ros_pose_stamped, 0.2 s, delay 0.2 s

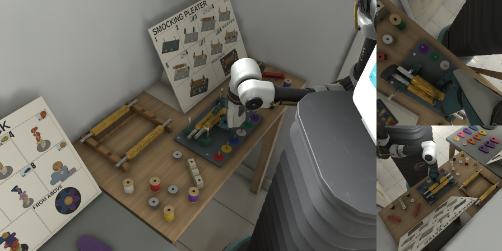R 272 -345 56, 57 -48 -67, -53 41 -74, 17, tips 15 31 124, 23 64 126, 6 63 125, -10 43 56, -22 42 51. Base. Camera 412 418 789, -4 -70 -71, -100 3 3
pose: {position: {x: 0.2717, y: -0.3454, z: 0.0559}, orientation: {x: -0.398, y: 0.822, z: -0.372, w: 0.168}}
gripper: {position: 0.0171}
thumb: {thumb_x: 0.0147, thumb_y: 0.0313, thumb_z: 0.1235}
index: {index_x: 0.0232, index_y: 0.0637, index_z: 0.1256}
middle: {middle_x: 0.0056, middle_y: 0.0630, middle_z: 0.1253}
ring: {ring_x: -0.0099, ring_y: 0.0431, ring_z: 0.0557}
little: {little_x: -0.0217, little_y: 0.0415, little_z: 0.0512}
base: {forward: 0.0000, left: 0.0000, turn_left: 0.000}

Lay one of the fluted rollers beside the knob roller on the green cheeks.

pose: {position: {x: 0.2718, y: -0.3453, z: 0.0476}, orientation: {x: -0.398, y: 0.822, z: -0.372, w: 0.168}}
gripper: {position: 0.0023}
thumb: {thumb_x: 0.0153, thumb_y: 0.0499, thumb_z: 0.1168}
index: {index_x: 0.0221, index_y: 0.0522, index_z: 0.1221}
middle: {middle_x: 0.0052, middle_y: 0.0489, middle_z: 0.1185}
ring: {ring_x: -0.0100, ring_y: 0.0433, ring_z: 0.0553}
little: {little_x: -0.0211, little_y: 0.0407, little_z: 0.0519}
